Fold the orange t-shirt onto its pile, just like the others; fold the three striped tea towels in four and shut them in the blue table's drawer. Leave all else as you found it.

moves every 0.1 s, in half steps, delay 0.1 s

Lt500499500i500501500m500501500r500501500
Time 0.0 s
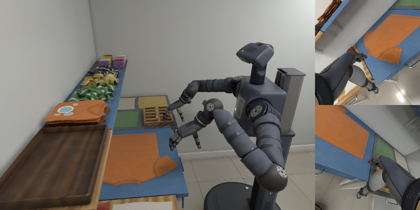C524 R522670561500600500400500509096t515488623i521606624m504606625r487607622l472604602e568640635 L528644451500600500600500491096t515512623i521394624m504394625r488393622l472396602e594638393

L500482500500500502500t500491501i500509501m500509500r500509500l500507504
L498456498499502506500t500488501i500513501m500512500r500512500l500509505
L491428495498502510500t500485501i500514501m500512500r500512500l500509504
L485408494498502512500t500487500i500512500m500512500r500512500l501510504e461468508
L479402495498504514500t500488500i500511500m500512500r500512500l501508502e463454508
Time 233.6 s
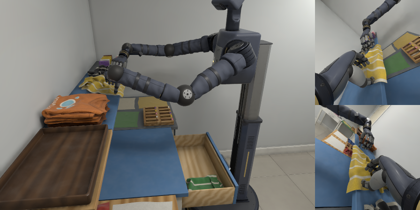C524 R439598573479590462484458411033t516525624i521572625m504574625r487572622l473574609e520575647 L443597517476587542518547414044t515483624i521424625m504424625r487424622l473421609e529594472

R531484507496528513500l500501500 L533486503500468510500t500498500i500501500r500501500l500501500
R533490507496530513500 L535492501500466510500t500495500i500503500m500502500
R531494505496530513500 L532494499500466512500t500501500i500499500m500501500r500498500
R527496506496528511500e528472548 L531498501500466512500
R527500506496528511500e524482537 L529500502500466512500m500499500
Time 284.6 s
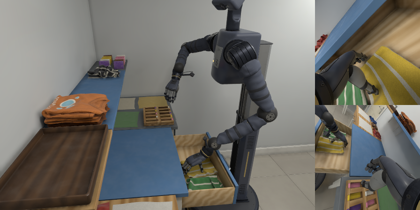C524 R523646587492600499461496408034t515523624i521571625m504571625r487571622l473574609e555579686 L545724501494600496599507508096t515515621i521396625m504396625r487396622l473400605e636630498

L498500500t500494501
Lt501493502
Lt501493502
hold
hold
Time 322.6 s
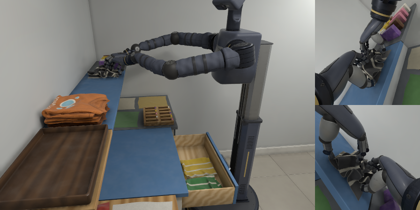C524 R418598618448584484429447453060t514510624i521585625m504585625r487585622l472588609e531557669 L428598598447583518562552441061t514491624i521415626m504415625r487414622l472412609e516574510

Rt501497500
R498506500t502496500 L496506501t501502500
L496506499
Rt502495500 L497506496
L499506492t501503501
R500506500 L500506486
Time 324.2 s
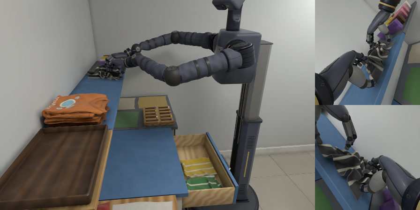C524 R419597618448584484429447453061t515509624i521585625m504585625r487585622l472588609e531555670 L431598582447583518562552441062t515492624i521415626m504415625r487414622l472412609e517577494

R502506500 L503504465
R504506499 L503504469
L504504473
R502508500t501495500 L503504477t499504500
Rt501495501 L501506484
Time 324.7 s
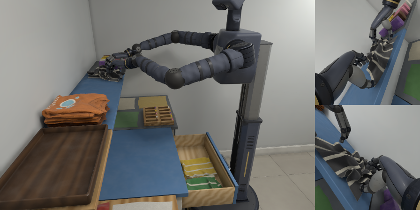C524 R420597618448584484429447453062t515508624i521585625m504585625r487585622l472588609e532554670 L432597574447583518562552441064t515493624i521415626m504415625r487414622l472412609e518578485

L500506490
L499504494t499503499
L497504496
hold
Rt502494499 L498504498
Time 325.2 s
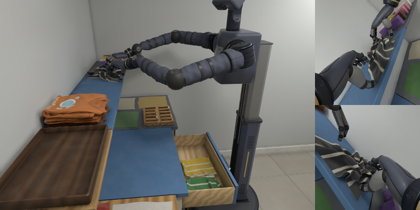C524 R420597618448584484429447453061t515509625i521585625m504585625r487585622l472588609e532554670 L433598572447583518562552441064t515493624i521415626m504415625r487414622l472412609e519578483

Lt500502500
hold
Rt502493499 L498498500t500502501
L500490498t500501501
L494486503500500502500
L481486509t500498500
L470492513t500498500
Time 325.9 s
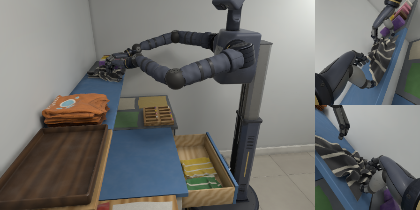C524 R420597618448584484429447453062t515508624i521585625m504585625r487585622l472588609e532554670 L432596572447583518562553441065t515494625i521415626m504415625r487414622l472412609e519577483

L466500513
L472510513t500499500
L483514507
Rt501495500 L492514503
L496508501
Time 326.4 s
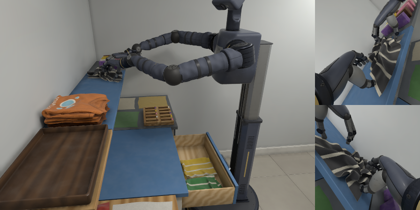C524 R420597618448584484429447453062t516508624i521585625m504585625r487585622l472588609e532554670 L425597575446583518561553441063t515492625i521415626m504415625r487414622l472412609e517575490

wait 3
Rt501495500
Rt501495501
L498502500t501499500
hold
hold
Lt501500499
hold
R498510500t501495499 L499500504t500501500
R496510499 L498498512
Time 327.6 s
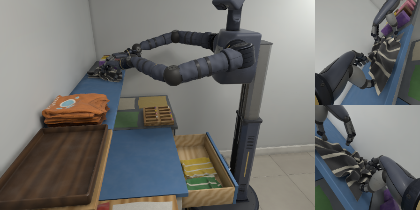C524 R420597618448584484429447453062t515508625i521585625m504585625r487585622l472588609e532554670 L425598575446582518561553441062t516491624i521415626m504415625r487414622l472412609e517576491

R496510499498500498500 L498502512498500498500
L497510507
L496514501500500500500
Rt501497500 L498514498
hold
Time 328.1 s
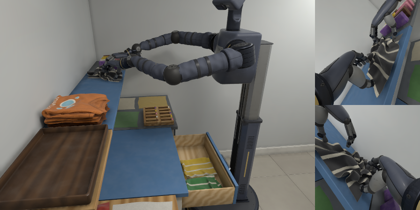C524 R420597618449584483429447453062t515507624i521585625m504585625r487585622l472588609e532555670 L425598577447583517561552441061t514490624i521415626m504415625r487414622l472412609e516576493

R496508501 L494510499
Rt502497500 L494510499
R498510500 L495510497t502503500
R500510498 L499510492t502504500
R502510498 L500510488
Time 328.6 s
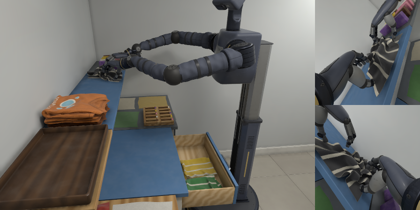C524 R420597618449584483429447453062t515508624i521585625m504585625r487585622l472588609e532555670 L425598577447583517562552441059t515489624i521415626m504415625r487414622l472412609e517576492

R503510495t502497500 L504508485t501506501
R507508495 L505508481t501508501
R509508495 L508508476
R509508495 L510508472t500510500
R511508492 L510508472t500511499
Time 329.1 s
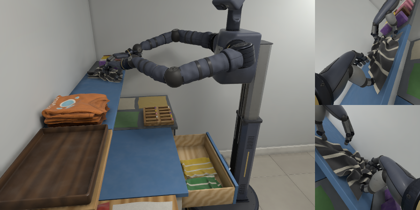C524 R421598617449584483429447453061t514509624i521585625m504585625r487585622l472588609e532552670 L427598573447583518561552441057t516487625i521415626m504415625r487414622l472412609e518577488

R511508492t503495500 L510508470t500512499
R511508492 L511508468
R513508494 L513508468t500511499
R513508494t503494501 L513508468
R512510496t503494501 L513508470
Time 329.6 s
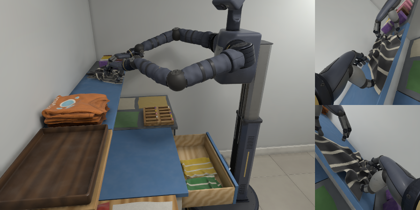C524 R425598615449584483429447453060t515510624i521585625m504585625r487585622l472588609e534550671 L431598565446583518561552441062t516491624i521415626m504415625r487414622l472412609e520578480

R511510494500502500500 L512508470t499509500
R509510495t503493500 L510508470
R507510495t504492499 L510508472
R508510497t504491499 L508508474
R508510497 L507508479
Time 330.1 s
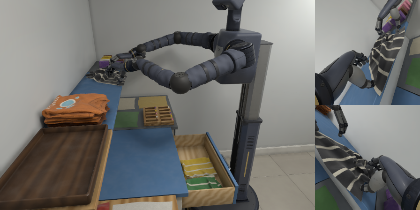C524 R428598614448584483429447454060t515510625i521585625m504585625r487585622l472588609e536557674 L434597559446583518561552441064t515493625i521415626m504415625r487414622l472412609e523579472

R506508497 L506508487t500506499
R504508497t503492500 L503508491
R502510500t503492500
Rt502492500 L499508496t501505500
hold
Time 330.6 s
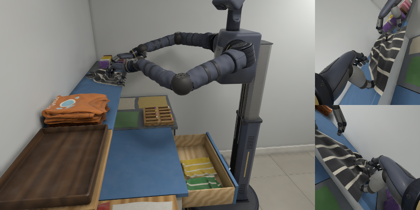C524 R429597613448584483429447454061t516509624i521585625m504585625r487585622l472588609e537558676 L436598556447583518561552441064t514493624i521415626m504415625r487414622l472412609e524579469

hold
Lt501505500
hold
R500504500 L500502498
R502496502t502492500 L502494500t501505499
R506492501t500507500i500491500m500492500r500492500l500492500 L506488499500498502500t500493500i500508500m500508500r500508500l500509500
R514488502497504507500t499511500i500489500m500489500r500490500l500489500 L512484500503494508500t500488500i500511500m500511500r500511500l500511500
R523486505494508513500t498511500i500495500m500495500r500495500 L522486501504488512500t500488500i500506500m500505500r500505500l500505500
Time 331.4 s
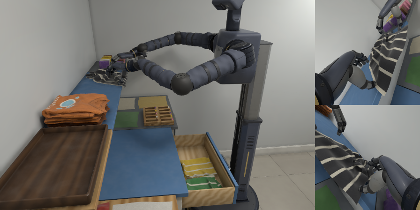C524 R430597613449584483429448454063t517505625i521583625m504583625r487583622l473585610e538557676 L436596555446583517562552441063t515494624i521416626m504416625r487416622l473415609e525579468

R531490507495510517500t499504500i500497500m500496500r500496500 L530488499504484516500t500497500i500504500m500504500r500504500l500503500
R536492509495510517500t499503500 L532492499505482517500t500497500
R538496508493510517500t500504500i500498500 L534498495507482517500t500501500i500501500m500500501
R535498507493510519500t500506499i500497500m500499500 L532500495507484517500t500493499i500504499m500501500
R533502505495510519500t500502500i500499500 L530502497507482517500t500497500i500501500
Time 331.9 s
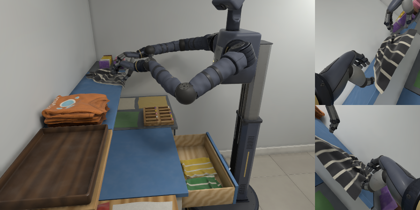C524 R438594615436575484434435463042t515517625i521575625m504575625r487575622l473577609e547573682 L444593555433573512561564453044t515483624i521425626m504424625r487425622l473423609e530591468

R531506505495508519500 L530506499507482517500t500495500i500503500m500502500e522548513
R531510505493508519500i500501500 L532512497507482519500t500501500i500499500m500501500e526550512
R529516506493508519500 L532516497509482521500t500501500i500499500
R529520504493506519500 L530520497509484521500i500498500
R525522502493506521500e540566484 L526522498509484519500
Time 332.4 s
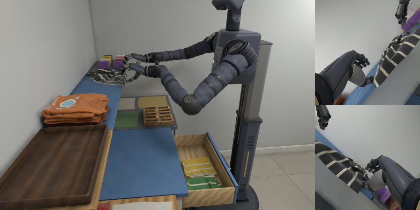C524 R447595616422561486444422473040t515519625i521574625m504574625r487575622l473577609e558590683 L452595553420560505555577469039t515480624i521427625m504426625r487425622l473423609e537606471

R518524501493506521500 L520524499509482519500
R512526500491506520500 L514526500511484521500
R506528501487506518500 L506528499513488520500
R500526500484502517500 L500528500517492520500
R498524498484500517500 L498528498519496519500
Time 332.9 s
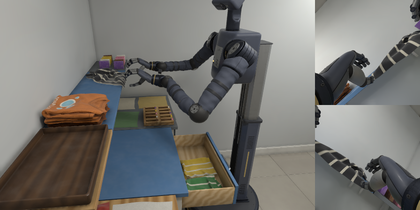C524 R451601617411544486459410483040t515519625i521574625m504574625r487575622l473577609e569611674 L456601553410544499543589486039t515480624i521426625m504426625r487425622l473423609e546618478

R496524501486502514500e534590395 L496526499517498518500
R492522501489502510500e518558420 L491518497512498512500
R484514499e496520462 L486512498507498507500
R477510497498500502500e479496495 L478508499
R475504498e475488506 L476504500
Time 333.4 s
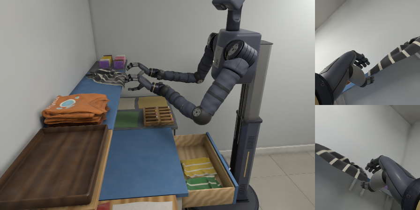C524 R450606617407532482468405494040t515519625i521574625m504574625r487575622l473577609e575629654 L455606552405532502532595499039t515480624i521426625m504426625r487425622l473423609e550623482

R478500499e476490504 L477502497
R486498498e484494502 L483500497
R494498499e492498501
Re498500498
hold
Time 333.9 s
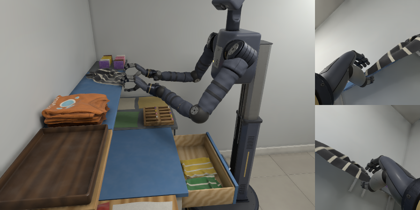C524 R444607617407532482469405494040t515519625i521574625m504574625r487575622l473577609e570626655 L449607552405531501531595500039t515480624i521426625m504426625r487425622l473423609e548621484

hold
hold
R500500498
L502500500
hold
hold
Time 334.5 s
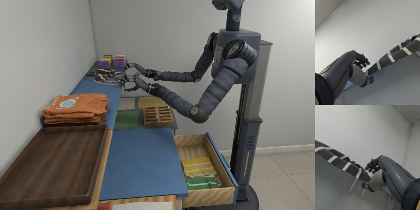C524 R444607616407532482469405494040t515519625i521574625m504574625r487575622l473577609e570627654 L449607552405531501531595500039t515480624i521426625m504426625r487425622l473423609e548621484

hold
R494502501500502502500t500497500i500503500m500503500r500503500l500502500 L494500499t500503500i500497500m500497500r500498500l500498500
R488506500l500503500 L488500500500502500500t500504500m500496500r500497500l500497500
R484504500t500497500i500503500m500503500 L484498500i500497500l500497500
R484502499t500500499i500499500m500499500r500500499l500500499 L484498500t500500501i500501500m500501500r500500499l500499500
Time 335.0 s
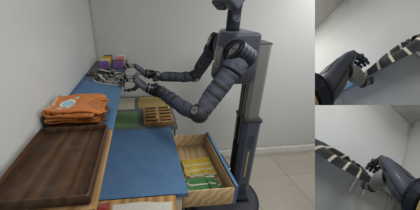C524 R443607616406531483470405494044t515517625i521576625m504577625r487577622l473579609e568626655 L448607552405531502531595499044t515482624i521424625m504423625r487423622l472421609e547621484

R486500498t500501500i500499500m500499500l500499500 L488498500t500499500i500501500m500501500r500501500l500501500
R492500499t500503500i500497500m500497500r500497500l500497500 L493498497t500496500i500503500m500504500r500503500l500504500
R498496500t500506500m500499500 Lt500494499m500501500l500503500
R504496501t500503500i500497500m500497500r500497500l500497500 L502498500t500497500i500503500m500503500r500503500l500503500
R508498501t500505499i500497500m500498500r500497500l500497500 L506498501t500495500i500503500r500503500l500503500
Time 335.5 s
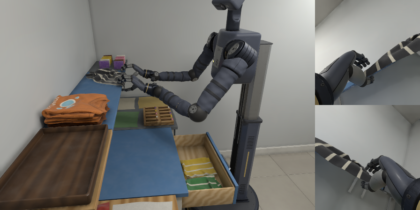C524 R440607616406531483470405494039t515521624i521574625m504575625r487575622l473577609e565624655 L445607552405531502531595499039t515479624i521426625m504425625r487425622l472423609e546620484

R510498500t501513497i500493499m500496499r500494500l500494500 L508500501t501488498i500507499m500505499r500505500l500505500
R510496500t500501500i500498500m500498500 L508500499t500499500i500502500m500502500
R508496501t501506499i500496499m500498499r500495500l500496500 L508498499t500495499i500504500m500503500r500506500l500506500
R506496501t500506499i500496499m500497500r500497500l500497500 L506496501m500502500r500505500e497496494
R506494499t501509498i500495499r500498500 L506496501t500495499i500504499m500503499l500504500
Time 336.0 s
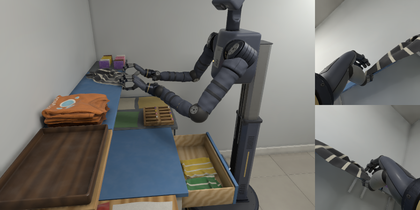C524 R442607617407531483470405494028t515527623i521569625m504571625r487568622l473571609e568626655 L447606552405531502531595499029t516473624i521431625m504429625r487431622l472429609e547621484

R506494499t499496502i500500501m500499501r500497500l500497500 L504494501t499502501i500502500m500503500r500502500
R506494501t499497503i500500502m500497501r500495500l500495500 L504494499t499501501i500503500m500504500r500504500l500504500
Rt499498502i500499501m500496501 L504494499t500500502m500504501
R502496500t500503500i500495500m500495500 Lt500497500i500504500m500504500
R502496500m500495500 L502498500t500499500i500500501m500501500r500502500l500502500
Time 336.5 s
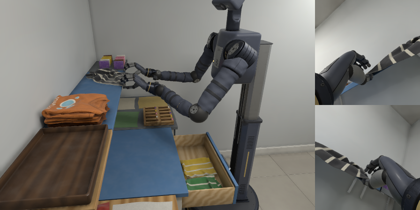C524 R443605617407531483470405494021t515530625i521566626m504567626r487562622l473565609e569627653 L448605552405531502531595499021t515471624i521436625m504435625r487437622l472435609e546620483

Rt501506498i500497499m500499499r500497500l500497500 Lt501490497i500505499m500503499r500503500l500503500
Rt500501500i500499500m500498500r501500500l499500500 Lt500498500i500502500m500502500r500499500l501500500
Rt500504499i500497499m500499499r500496500l500496500 Lt500496499i500503499m500501500r500503500l500502500
Rt499499501i500498500m500497500r500499500l500498500 Lt499502502i500501501m500502501r500501500l500501500
Rt500504499m500499500r500497500l500497500 L502500502t500497499i500502499m500501499r500504500l500503500
